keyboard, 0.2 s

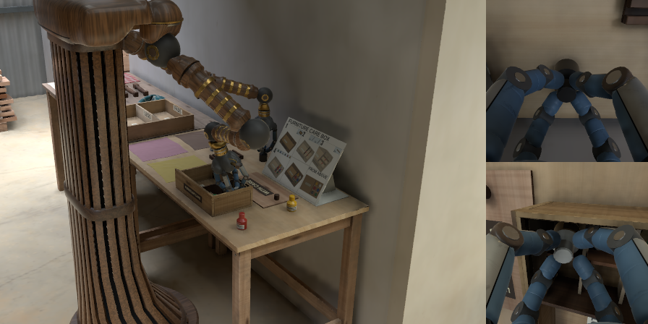R -22 1120 2367, 32 95 4, -93 31 22, 29, tips 0 -24 178, 23 0 178, 0 24 178, -25 0 179. L 113 1129 2864, 0 100 0, -98 0 21, 19, tips 0 17 179, 19 0 178, 0 -21 179, -20 0 178. Base. Camera 2045, 0 39 92, 100 -1 0

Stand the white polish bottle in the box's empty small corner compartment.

R> r3 x1 L> x15
